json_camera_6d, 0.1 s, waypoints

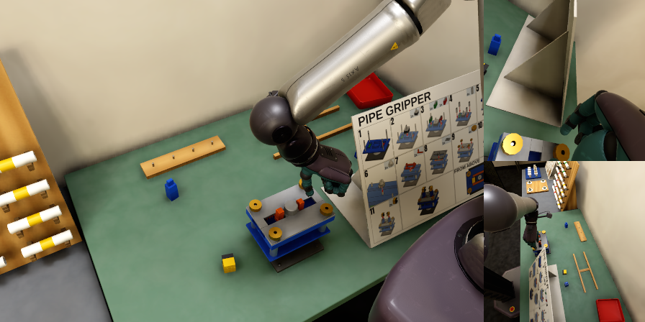R 158 55 834, -1 68 73, 99 -12 12, 19, tips 14 23 125, 15 70 125, 6 44 74, -10 40 66, -22 39 59. Camera 807, 0 -68 -73
{"arm": {"position": [0.158, 0.055, 0.834], "rotation": [-0.167, -0.721, 0.672, 0.986, -0.117, 0.120], "gripper": 0.019, "thumb": [0.014, 0.023, 0.125], "index": [0.015, 0.070, 0.125], "middle": [0.006, 0.044, 0.074], "ring": [-0.010, 0.040, 0.066], "little": [-0.022, 0.039, 0.059]}}

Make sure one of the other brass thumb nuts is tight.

{"arm": {"position": [0.146, 0.038, 0.847], "rotation": [-0.670, -0.544, 0.506, 0.743, -0.488, 0.458], "gripper": 0.019, "thumb": [0.013, 0.022, 0.124], "index": [0.015, 0.070, 0.125], "middle": [0.006, 0.044, 0.075], "ring": [-0.010, 0.040, 0.066], "little": [-0.021, 0.039, 0.059]}}
